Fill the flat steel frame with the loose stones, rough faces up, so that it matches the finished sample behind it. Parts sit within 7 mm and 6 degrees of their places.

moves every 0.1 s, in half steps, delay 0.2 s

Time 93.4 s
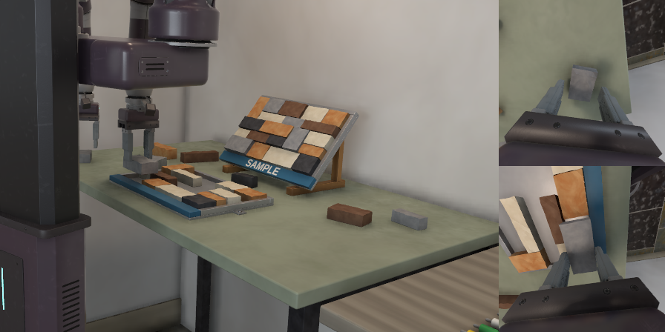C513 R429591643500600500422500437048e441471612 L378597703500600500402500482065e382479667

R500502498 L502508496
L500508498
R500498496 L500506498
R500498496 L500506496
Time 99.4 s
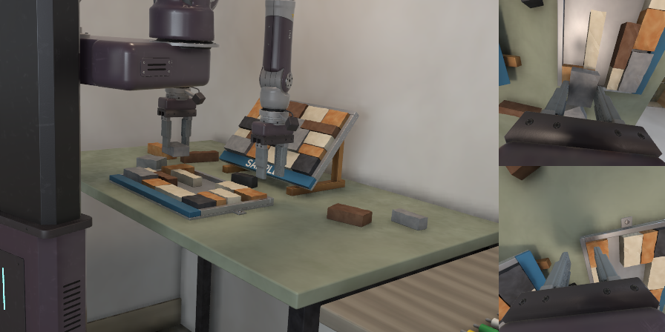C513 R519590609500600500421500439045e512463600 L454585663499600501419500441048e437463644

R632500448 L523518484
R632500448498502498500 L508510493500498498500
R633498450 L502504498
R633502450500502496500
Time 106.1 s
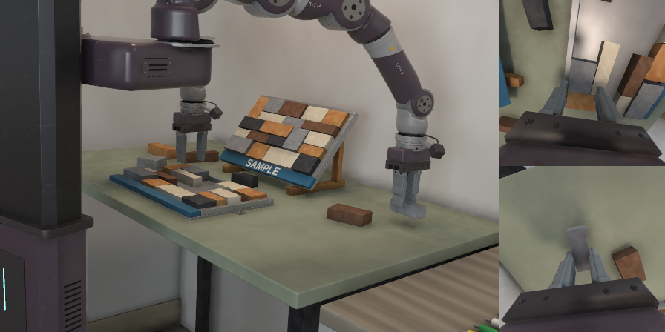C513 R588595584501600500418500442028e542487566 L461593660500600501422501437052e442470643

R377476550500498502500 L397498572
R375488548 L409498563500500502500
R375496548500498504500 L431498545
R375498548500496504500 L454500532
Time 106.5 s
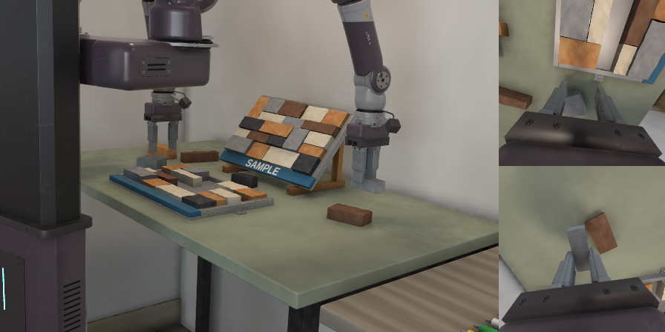C513 R565586594501600500419501441028e535467576 L439590676501600500422501437052e425468654

R375498548 L473500518
R375498550500498502500 L487498507
R375500550
R377500548500496502500
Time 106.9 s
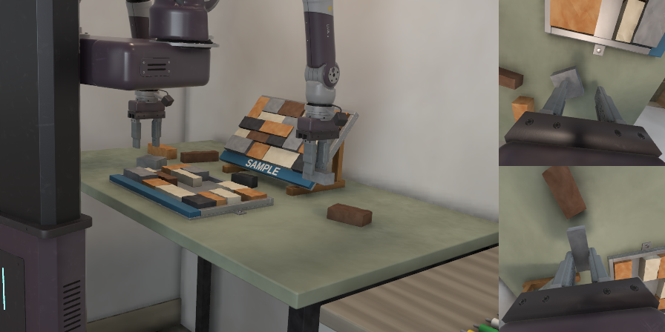C513 R538585605500600500420500440028e522461590 L428590684500600500422500437052e417468659

R377498548
R377498550500498500500
R377502550500498500500
R377508550500498502500
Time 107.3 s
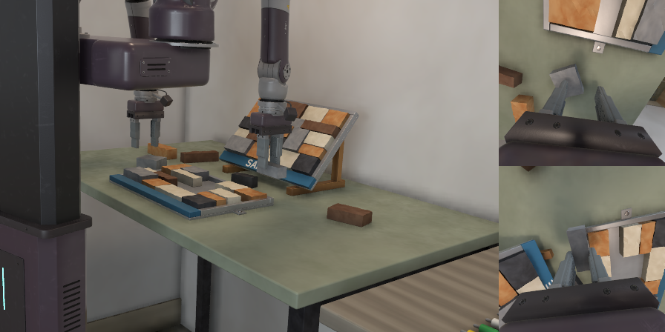C513 R510585616500600500421500438028e503459603 L427590684500600500422500437052e417468659

R389514543500498502500
R405520537 L500498498
R430524527
R457522517
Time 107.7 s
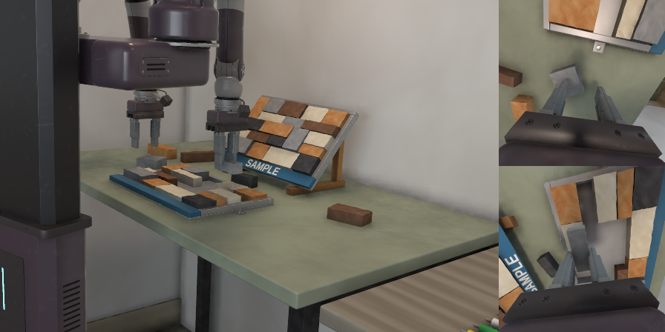C513 R484587627500600499422500437028e481461611 L427590684500600500422500437052e417468659

R481516508
R494508500
hold
hold
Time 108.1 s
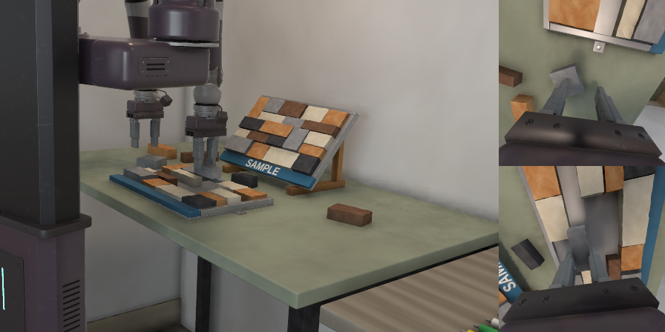C513 R473592631500600500422500437028e472467614 L427590684500600500422500437052e417468659

R500498498
hold
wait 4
R504500496 L502496496
hold
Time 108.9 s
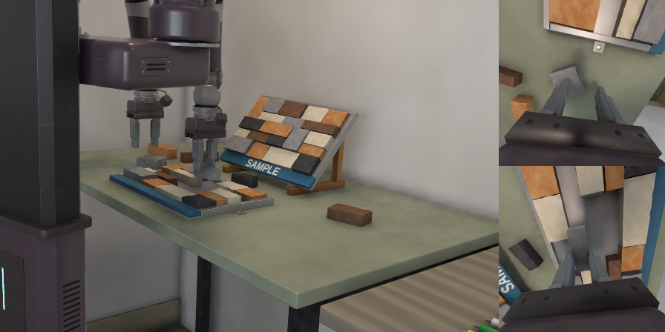C513 R473593631500600500422500437028e472467614 L427590684500600500422500437052e417468659

L502498496
hold
hold
R500502498
R500508498
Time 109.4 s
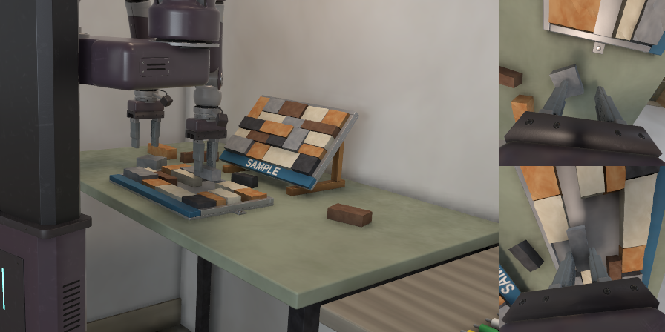C513 R474593631500600500422500437028e473468614 L427590684500600500422500437052e417468659

R502514498
R502518496
R500520496
R500518498
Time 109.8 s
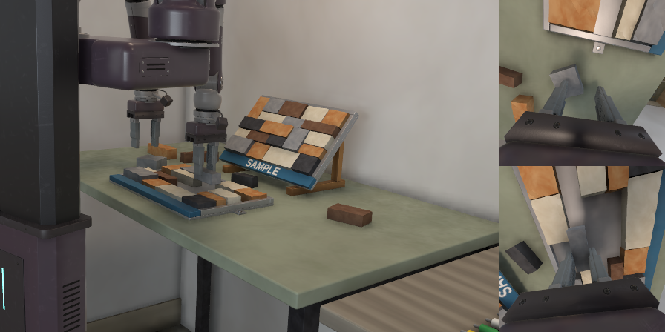C513 R474596631500600500422500437028e473470614 L427590684500600500422500437052e417468659

R500516502
R498512504
R498506500
R500502500
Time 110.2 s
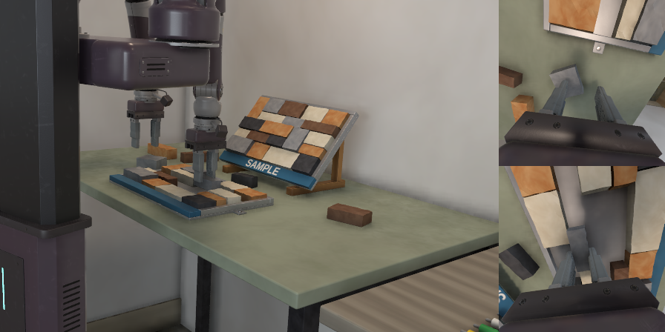C513 R473601632500600500422500437028e473474615 L427590684500600500422500437052e417468659

hold
hold
R500498498500498500514
R500498498500498500508
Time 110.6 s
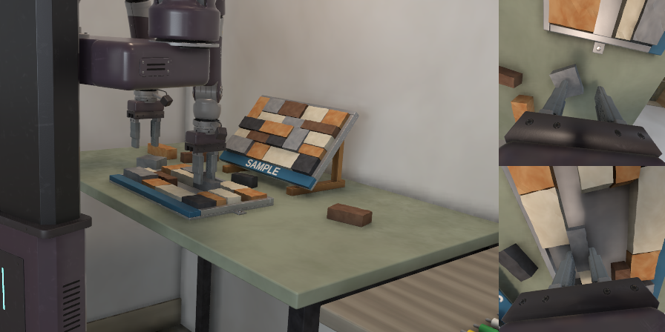C513 R473602632500600500422500437028e473476615 L427590684500600500422500437052e417468659

hold
hold
R502496496 L500498498500502500500
R502480496 L490496505500512500500
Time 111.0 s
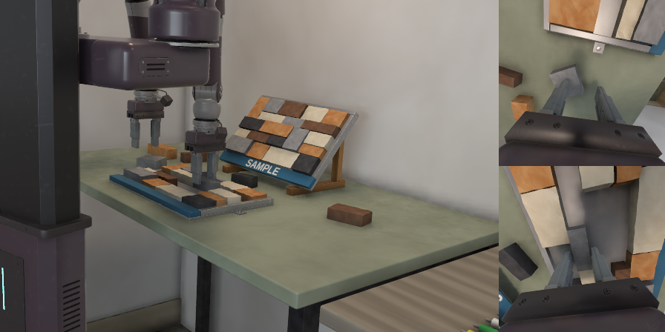C513 R473602632500600500423500437036e473476615 L427590684500600500422500437052e417468659

R506462496 L481496512500524500503
R527454482500492500500 L475498516500538500500
R552458466500480500509 L471498518500550500500
R573472454500468500500 L471498516500552500500
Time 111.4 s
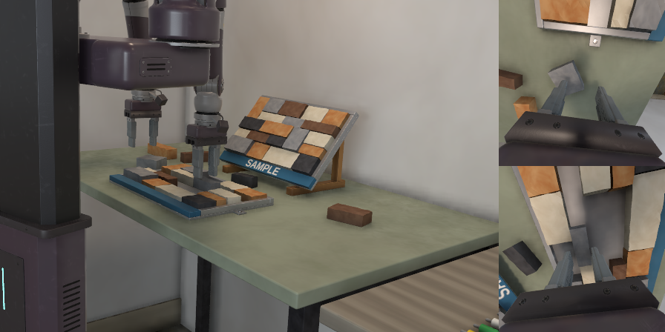C513 R475596632500600500423500436036e473472615 L425590686500600500414500448055e415468660

R584484447500460500500 L475498514500548500500
R582492450500462500500 L479498514502536500500
R571496456500468500500 L483496511502524500500
R552498468500478500500 L488496505500514500500
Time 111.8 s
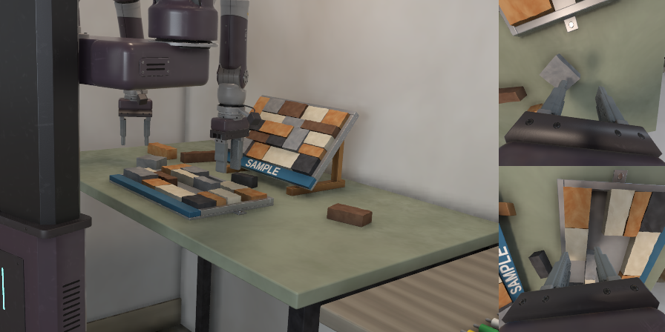C513 R491591622500600500442500419045e486464611 L418590690500600500401500483055e410469662

R533498481500488500500 L494498500
R519498490
R510498495500498500500 L498498498
hold
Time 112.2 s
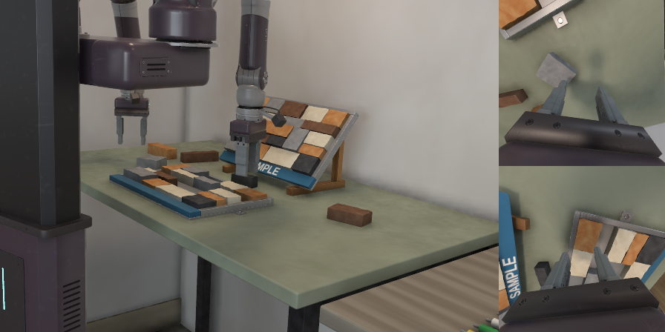C513 R501590616500600500454500411045e497463607 L416590692500600500400500492055e408470663

L500498498
hold
hold
B501502497
B504510487
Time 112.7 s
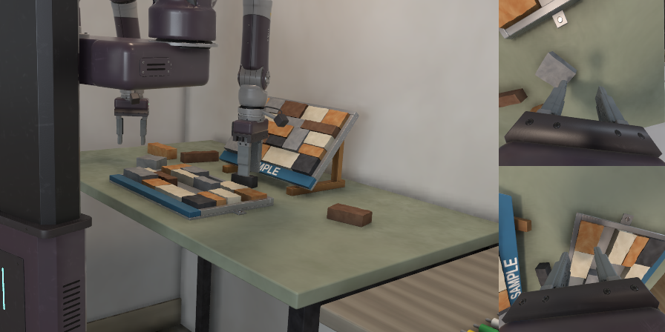C513 R502590616500600500454500411045e498463606 L416590692500600500400500492055e408470663

L500498498500502500500 B508520473
B512529460
B517537448
B520544439
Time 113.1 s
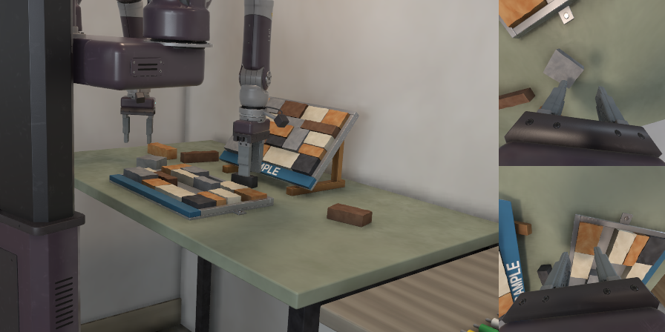C513 R502590616500600501449501414045e498463607 L421590697500600500400500499055e410470667

B522549432
B524551429
B524550429
L500498498 B523548431
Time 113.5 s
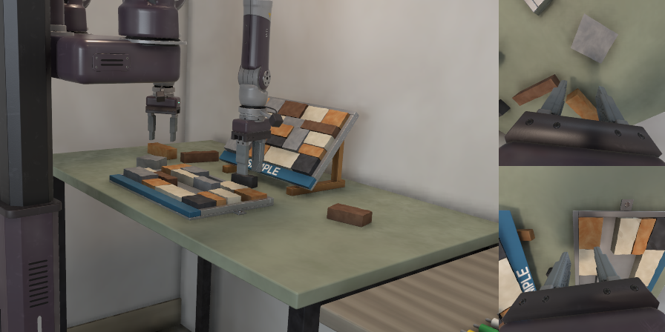C513 R502590619500600500433500425045e496463610 L439590714500600500402500518055e422470685

B520545437
B517539446
R500498494500500500500 B514532456
B510523468
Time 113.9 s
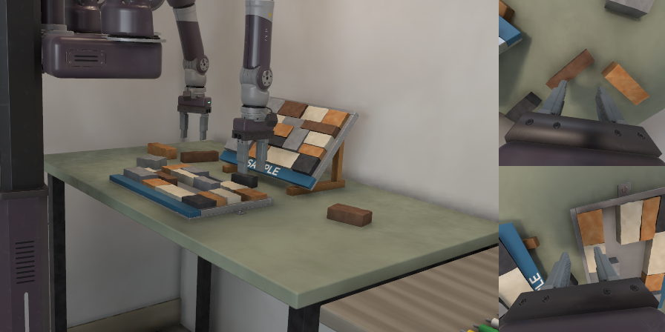C513 R504590622500600500420500440045e496463614 L461590728500600500407500538055e439470703

B505512483
R498498494
hold
hold
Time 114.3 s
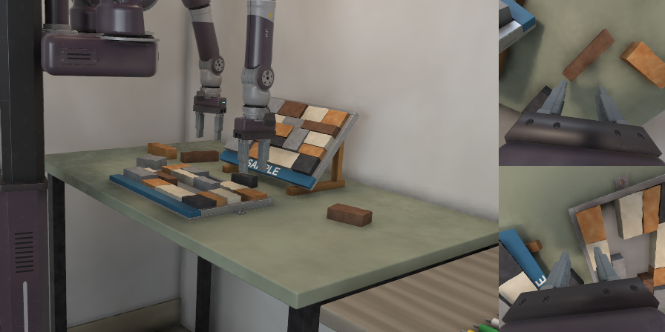C513 R505590623500600500415500447045e496463616 L470590732500600500411500545055e448469710

hold
hold
hold
hold
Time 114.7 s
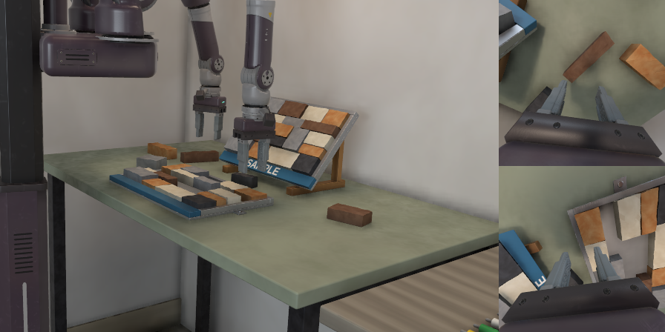C513 R504590622500600500415500447045e496463616 L470590731500600500411500545055e448470710

hold
L522496502500510500500
L551496512500524500500
L582496522500546500500
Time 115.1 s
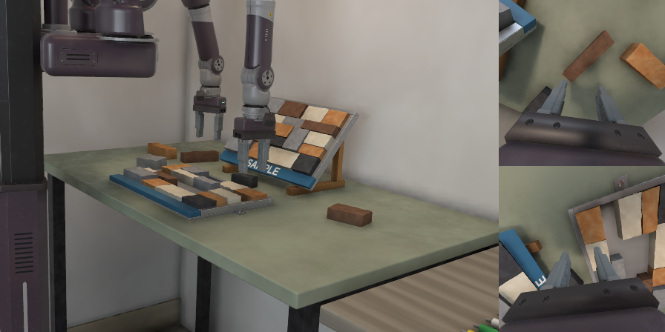C513 R504590622500600500415500447045e496463616 L470590731500600500411500546055e448470710

L604498526500566500500
L606498528500566498500
L596500525500554498500
L557514514502532498500
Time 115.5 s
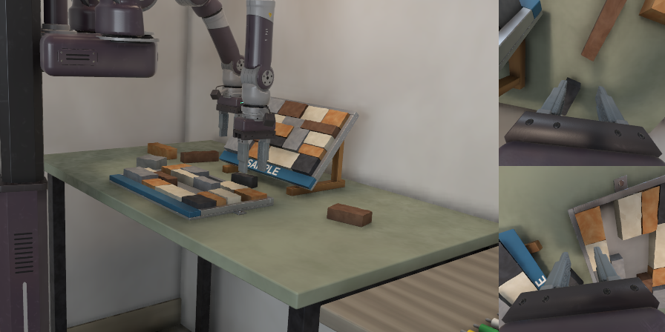C513 R504590622500600500415500447045e496463616 L490590737499600499435500576055e454478709

L518528503
L502520498
L500508498
hold
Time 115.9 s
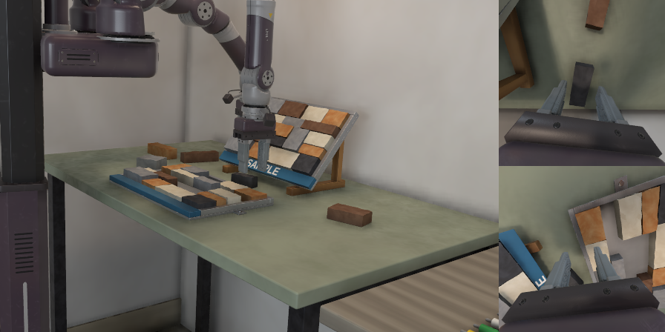C513 R504590622500600500415500447045e496463616 L501594740499600500452500588055e458492707

hold
L498498498
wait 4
L498498498
hold
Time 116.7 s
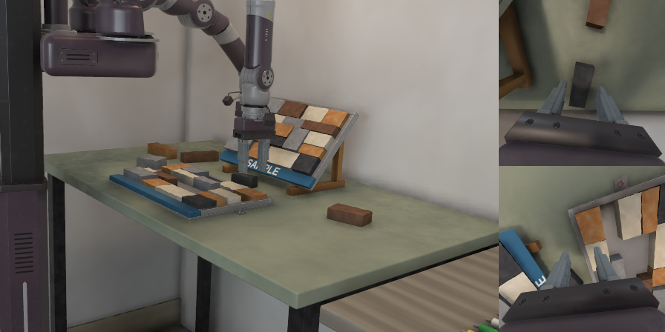C513 R504590622500600500415500447045e496463616 L501595740500600500452500587055e458493707

hold
L498506496
L496514494
L496518496
L498518498
L498514496
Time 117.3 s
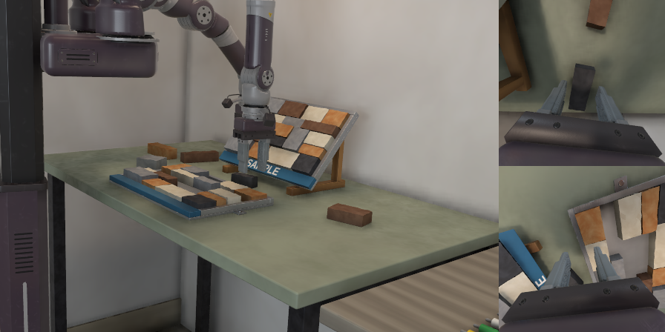C513 R504590622500600500415500447045e496463616 L501597740500600500452500587055e458495707

L500506496
hold
L498498498
L498498498500502500472
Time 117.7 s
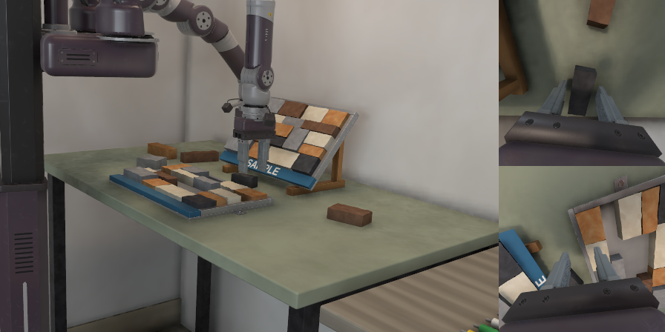C513 R504590622500600500415500447045e496463616 L501601740500600500452500587055e458499707

hold
hold
hold
hold
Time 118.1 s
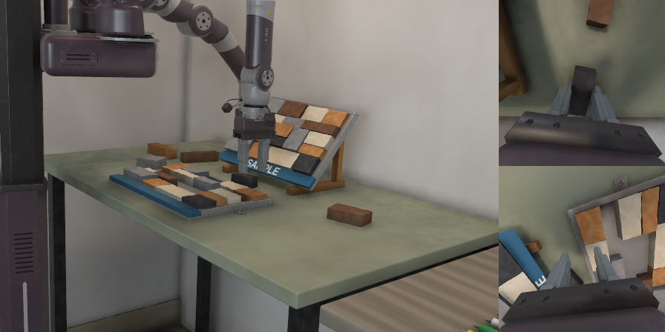C513 R504590622500600500415500447045e496463616 L501601740500600500452500588038e458499707

hold
L492474499
L482452497500502498500
L451438494500508498500
L419436484500514500500
L395444470500522502500
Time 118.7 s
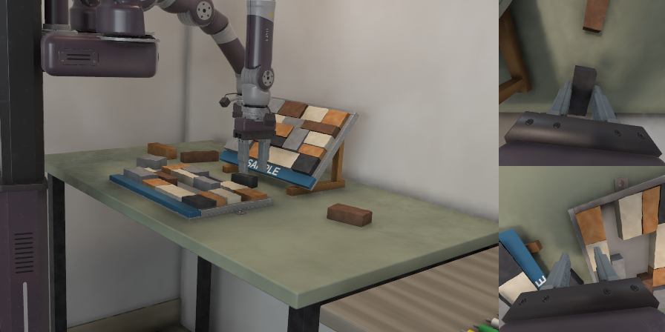C513 R505590622500600500415500447045e496463616 L498595740501600500454500589038e458492708

L386456455500532502500
L391472434498542502500
L401484413498550504500
L420492396500556502500
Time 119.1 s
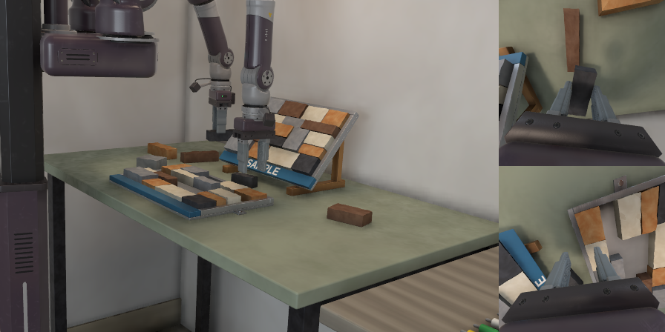C513 R504590622500600500415500447045e496463616 L475584732502600501473500596038e450468709

L439494384500558502500
L452496375498560502500
L464496370498560502500
Re502500500 L470498368498558500500e513494413
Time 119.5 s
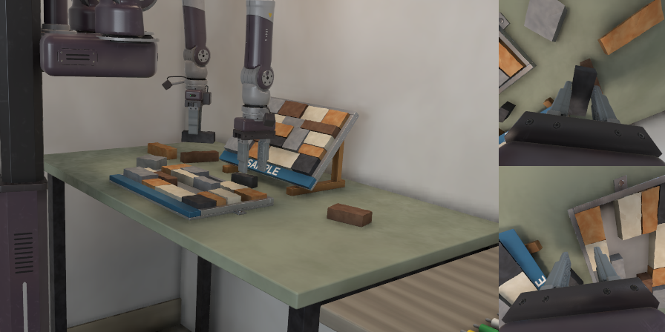C513 R504590622500600500415500447045e496463616 L459583709501600501515499599038e447458701

L472500370500556500500e521500404
L470500370500552500500
L468504374498548500500
L465510386498540500500
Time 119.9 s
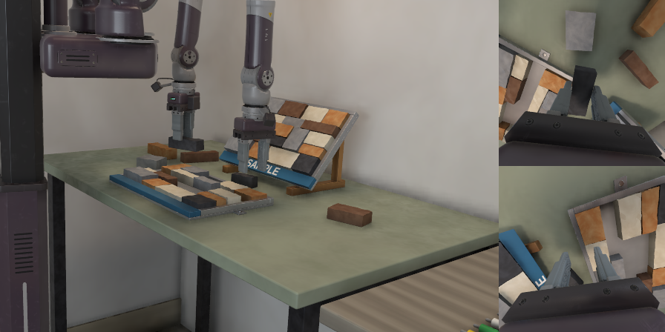C513 R504590622500600500415500447045e496463616 L453583681501600501555499583038e451456682

L465514406498530500500
L469516436496520500500
L477516462496512500500
L488512481
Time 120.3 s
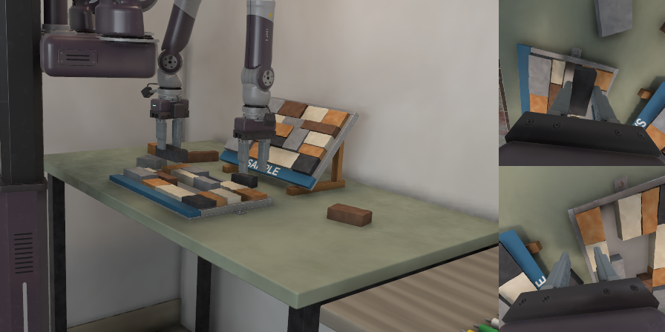C513 R505590622500600500415500447045e496463616 L446586658501600501576499565038e455459659

L496506494
hold
hold
L498498498
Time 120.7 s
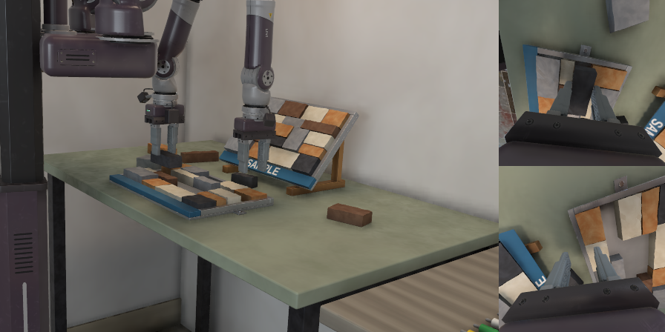C513 R505590622500600500415500447045e496463616 L444588654500600500578500563038e455462653

hold
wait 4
L498498500
hold
hold
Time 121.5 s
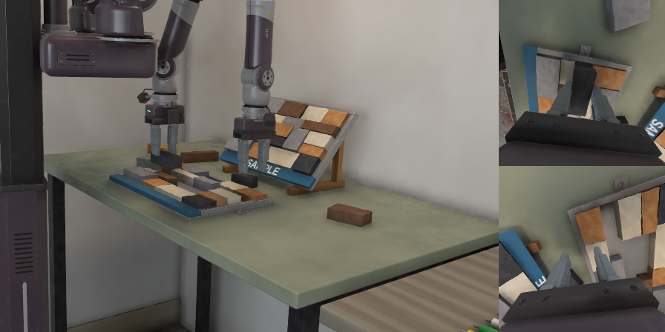C513 R504590622500600500415500447045e496463616 L444589654500600500578500563038e455462653

hold
L498500498506500494500
L496502494511500487500
L494502494513500485500
L494500496507500489500
hold
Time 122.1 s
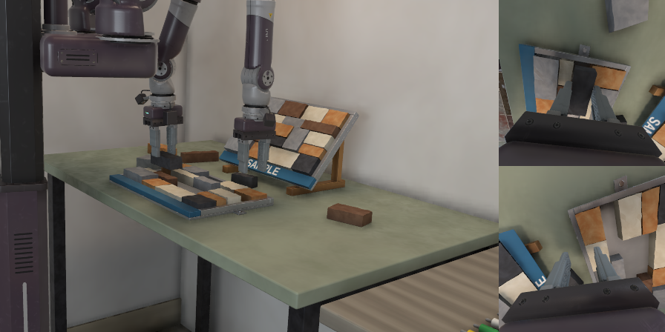C513 R505590622500600500415500447045e496463616 L444589654505600504578493563038e454464649

hold
hold
L500496502
R500498500 L502496502500502500500 B499499502
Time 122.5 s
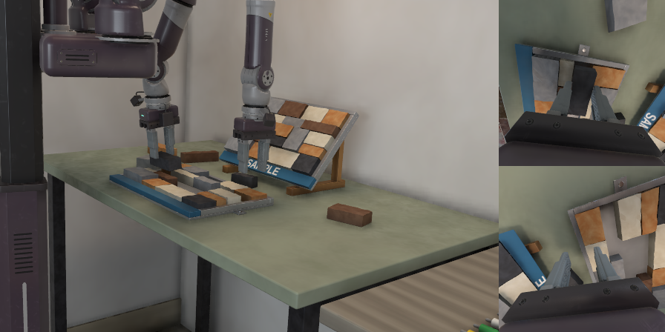C513 R504590622500600500415500447045e496463616 L443589654510599507577488562038e453465646

R502498502500502500500 L504498504 B497497504
R504498502 L507498508500502500500 B495495506
R504498502500504500500 L509496509 B494494507
R506498504 L511496511500504498500 B493492509
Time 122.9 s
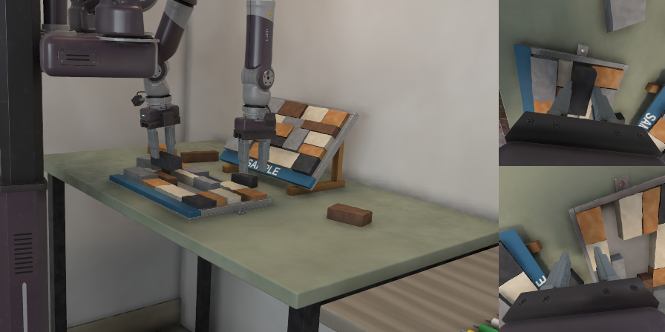C513 R505590622500600500415500447045e496463616 L444590654509599507577488562038e453465647

R511498507500504500500 L515496515500506498500 B491491511
R513498507502506500500 L517496517502504500500 B490491512
R510498505 L517498517502504500500 B490490512
R511498507500504500500 L517498519500506500500 B490489513
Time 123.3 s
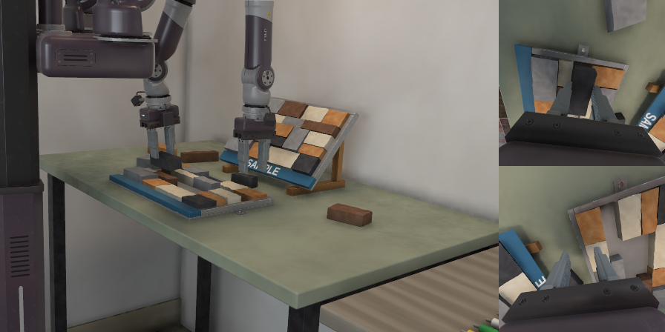C513 R505590622500600500415500447045e494464614 L444589654510599507578488562038e451464649

R513500509500506500500 L517496519500506500500 B489489514
R513500509500506498500 L517496519500504498500 B489489514
R511498507500506498500 L517496519500504498500 B490490513
R510498505500504500500 L515496517500506500500 B491490512
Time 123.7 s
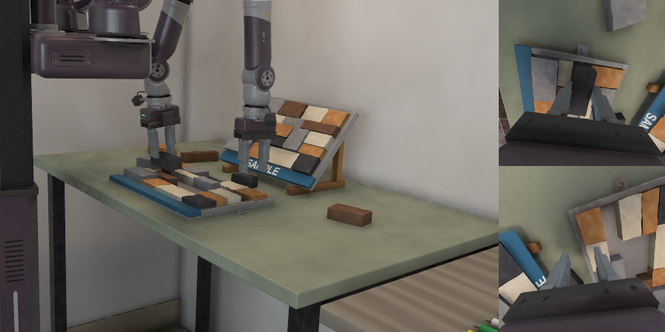C513 R505590622500600500415500447045e492465612 L444589654509599507578488562038e449464650

R510498505500504500500 L515498517 B491491511
R508498505500504500500 L515498515502504500500 B491492510
R506498506500504500500 L511496511 B493493509
R504498504 L507496508500502498500 B495494507
